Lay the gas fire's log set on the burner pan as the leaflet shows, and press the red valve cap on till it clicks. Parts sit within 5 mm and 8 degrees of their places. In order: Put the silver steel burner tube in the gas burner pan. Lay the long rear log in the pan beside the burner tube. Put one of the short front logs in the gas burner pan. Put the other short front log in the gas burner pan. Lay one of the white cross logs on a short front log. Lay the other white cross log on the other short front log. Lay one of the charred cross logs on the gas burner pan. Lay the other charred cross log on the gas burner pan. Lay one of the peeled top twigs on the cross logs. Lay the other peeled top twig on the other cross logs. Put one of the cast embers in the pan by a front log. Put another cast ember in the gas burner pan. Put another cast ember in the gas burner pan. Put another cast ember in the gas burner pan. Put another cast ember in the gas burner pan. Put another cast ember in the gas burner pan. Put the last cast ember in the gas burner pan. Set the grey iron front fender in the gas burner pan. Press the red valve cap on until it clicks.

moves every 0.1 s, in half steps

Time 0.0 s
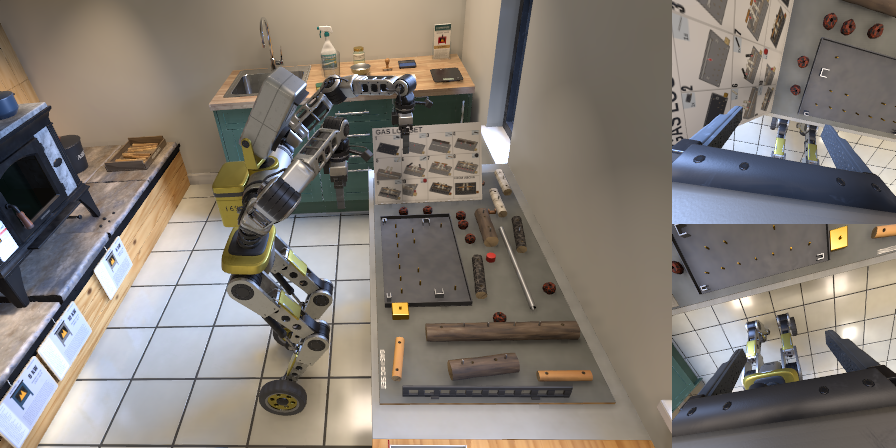C537 R491684527500600500496500400110e457642464 L546690613500600500496500400110e487648652

hold
R500496500 L500494500
R500484500e500484500 L500484500e500484500
R500474500e500472500 L500474500e500472500
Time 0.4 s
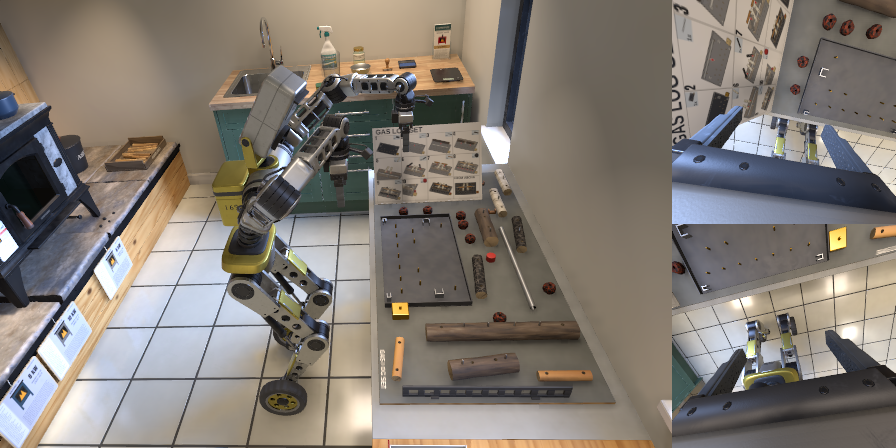C537 R491682527500600500496500400110e457641464 L546688613500600500496500400110e486647652

R500476500e500472500 L500476500e499472502
R500488500 L500488500
hold
R500500500
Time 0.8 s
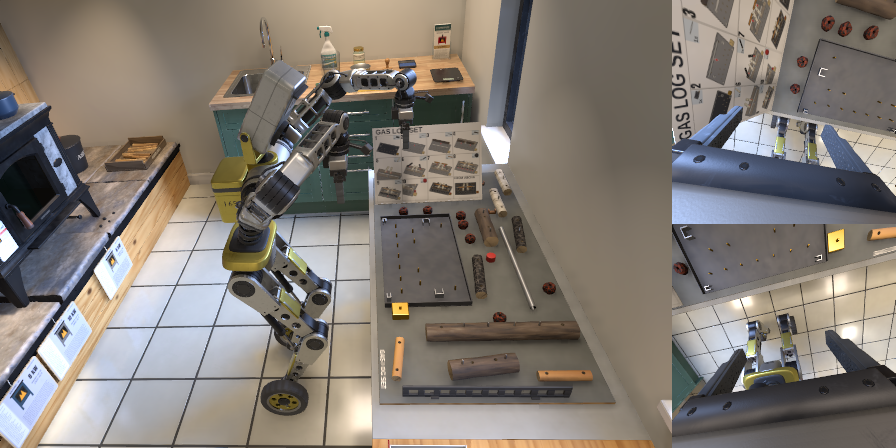C537 R491680527500600500496500400110e457637464 L546685613500600500496500400110e486643652

hold
hold
L500500500
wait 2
B500500497
B500500488
B500500474
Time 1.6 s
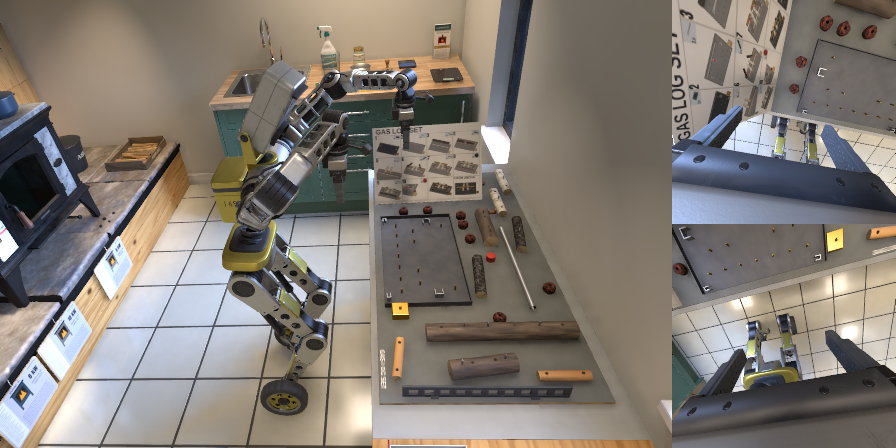C537 R490679526500600500495500400110e456637464 L547685612500600500495500400110e488643651

R499500497 L501500498 B500500460
L500500496 B500500448
B500500439
B500500432
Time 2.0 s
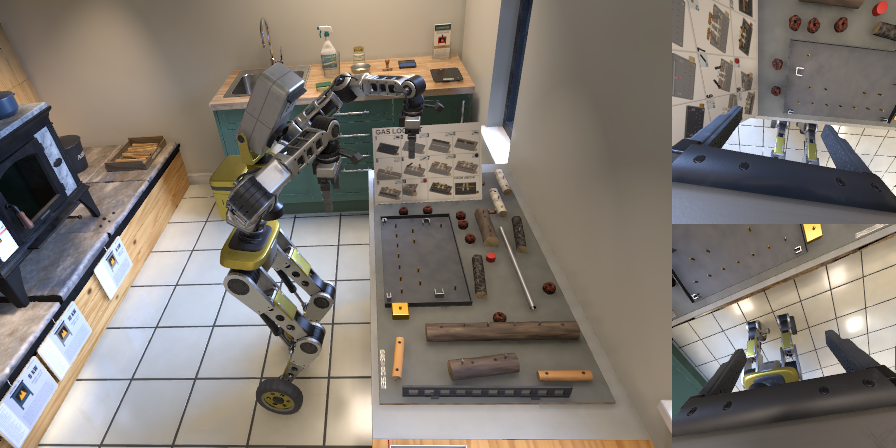C537 R483679516500600500481500402110e440637459 L552685592500600500481500402110e499643639

L501500498 B500500427
R498500499 B500500424
B500500424
B500500427
